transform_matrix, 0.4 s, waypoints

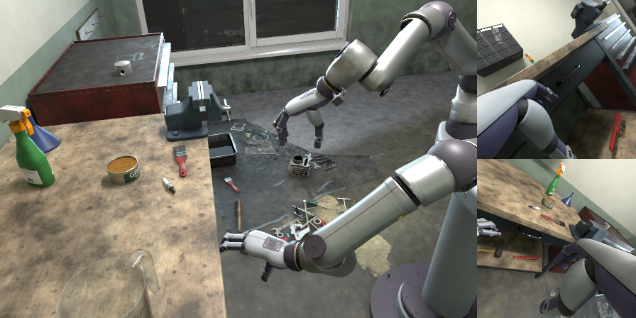R 586 165 213, -1 0 -100, 98 -22 -1, 74, tips 16 6 137, 27 96 138, 5 97 138, -16 97 134. L 715 401 10, 51 -16 -85, -80 27 -53, 106, tips 16 12 136, 28 -115 137, 5 -116 138, -18 -124 132. Camera 597 1038 738, 15 -82 -55, -99 -13 -7
right matrix: 0.218 0.976 -0.006 0.586 0.976 -0.218 0.005 0.165 0.003 -0.007 -1.000 0.213; gripper: 0.074; thumb: 0.016 0.006 0.137; index: 0.027 0.096 0.138; middle: 0.005 0.097 0.138; ring: -0.016 0.097 0.134
left matrix: -0.315 -0.801 0.509 0.715 -0.949 0.272 -0.161 0.401 -0.010 -0.534 -0.846 0.010; gripper: 0.106; thumb: 0.016 0.012 0.136; index: 0.028 -0.115 0.137; middle: 0.005 -0.116 0.138; ring: -0.018 -0.124 0.132

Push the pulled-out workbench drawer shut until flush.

right matrix: 0.218 0.976 -0.005 0.586 0.976 -0.218 0.004 0.165 0.003 -0.006 -1.000 0.213
left matrix: -0.401 -0.791 0.461 0.650 -0.916 0.353 -0.191 0.384 -0.012 -0.499 -0.867 0.033; index: 0.029 -0.115 0.137; ring: -0.018 -0.116 0.133
